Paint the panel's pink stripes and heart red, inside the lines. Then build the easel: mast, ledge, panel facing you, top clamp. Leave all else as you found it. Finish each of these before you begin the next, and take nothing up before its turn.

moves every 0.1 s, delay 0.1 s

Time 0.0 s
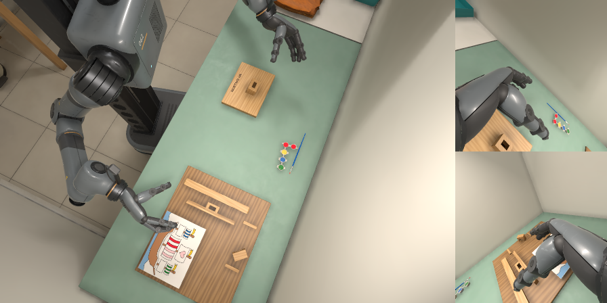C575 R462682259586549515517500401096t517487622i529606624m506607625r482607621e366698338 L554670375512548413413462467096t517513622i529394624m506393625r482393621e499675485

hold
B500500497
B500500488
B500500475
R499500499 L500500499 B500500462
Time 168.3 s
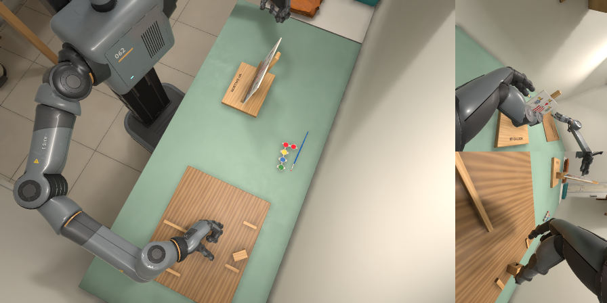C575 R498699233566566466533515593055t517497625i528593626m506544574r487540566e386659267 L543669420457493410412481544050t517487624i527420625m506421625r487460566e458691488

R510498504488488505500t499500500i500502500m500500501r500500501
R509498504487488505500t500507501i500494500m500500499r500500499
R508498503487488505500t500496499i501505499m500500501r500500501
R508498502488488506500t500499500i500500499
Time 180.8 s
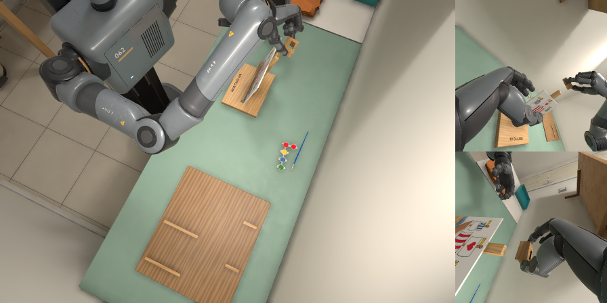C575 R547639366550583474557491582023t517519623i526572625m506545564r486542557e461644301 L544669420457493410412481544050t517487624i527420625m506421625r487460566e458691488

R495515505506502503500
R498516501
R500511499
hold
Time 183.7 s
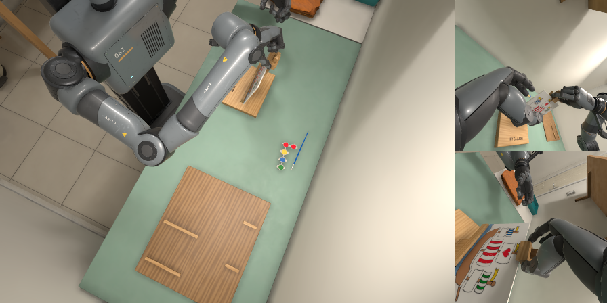C575 R540659368546586479553492585023t516519623i526572625m506545564r486542557e457656296 L543669420457493410412481544050t517487624i527420625m506421625r487460566e458691488

Rt500499500i500501500
Rt500499500
Rt500499500i500502500
Rt500498500i500502500
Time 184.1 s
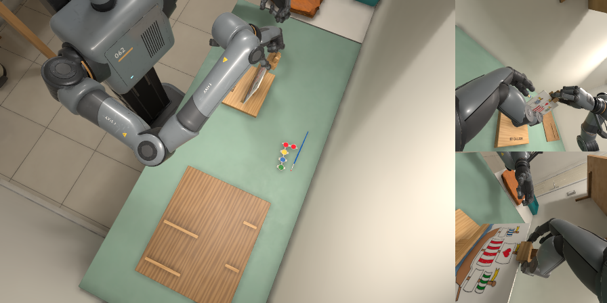C575 R539659368546586479552492585026t515517624i526574625m506545564r486542557e457657296 L543669420457493410412481544050t517487624i527420625m506421625r487460566e458691488

Rt501494500i501505500m500500502r500499501
Rt501491500i501510500m500499505r500499505
Rt501494500i500507500m500498507r500498506
Ri500503500m500499507r500498506
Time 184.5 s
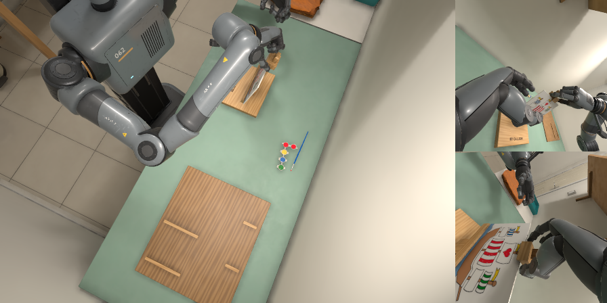C575 R540659368546586479552493585036t516510624i527581625m506544567r487541560e457657296 L543669420457493410412481544050t517487624i527420625m506421625r487460566e458691488

R499498500t501500500m500500506r500499505
R496491502
R492483504
R487475507t500501500m500500501r500500501
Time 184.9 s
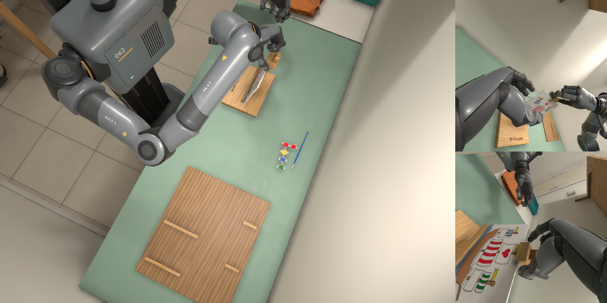C575 R538657369546586479552492585037t517509624i527582625m506544574r487540566e457656296 L544669420457493410412481544050t517487624i527420625m506421625r487460566e458691488

R483469509
R477466515
R470465521
R468468522
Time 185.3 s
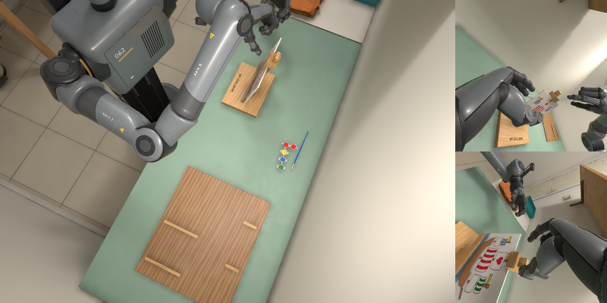C575 R530643374546586479552492585037t517510624i527582625m506544575r487540566e459648297 L544669420457493410412481544050t517487624i527420625m506421625r487460566e458691488

R471472520
R479479515
R486486510
R493493504
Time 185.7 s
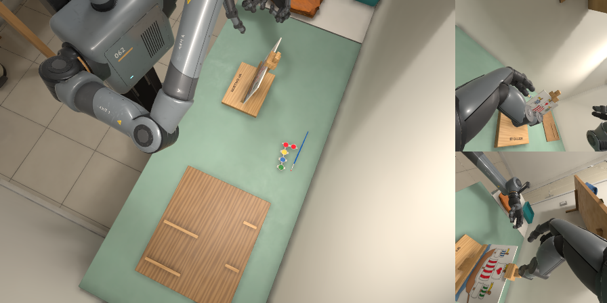C575 R518633381546586479552493585037t517510624i527582625m506544575r487540566e461640300 L543669420457493410412481544050t517487624i527420625m506421625r487460566e458691488

hold
hold
hold
hold
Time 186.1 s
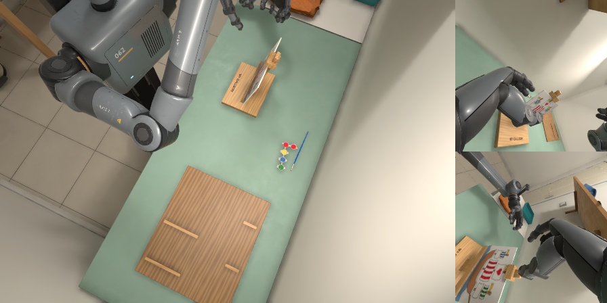C575 R517632382546586479552493585037t517510624i527582625m506544575r487540566e461638301 L544669420457493410412481544050t517487624i527420625m506421625r487460566e458691488

hold
hold
hold
hold
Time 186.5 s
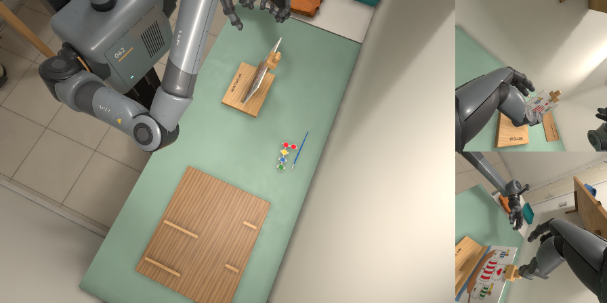C575 R517632382546586479552493585037t517510624i527582625m506544575r487540566e461638301 L543669420457493410412481544050t517487624i527420625m506421625r487460566e458691488

hold
hold
hold
hold
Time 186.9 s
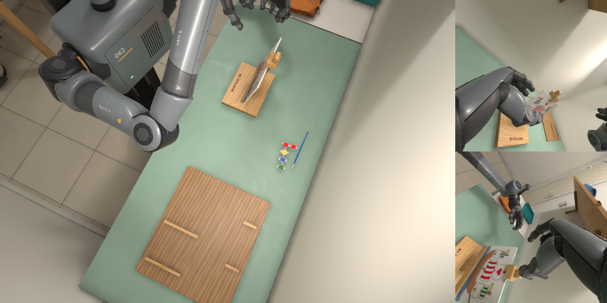C575 R517632382546586479552493585037t517510624i527582625m506544575r487540566e461638301 L544669420457493410412481544050t517487624i527420625m506421625r487460566e458691488

done
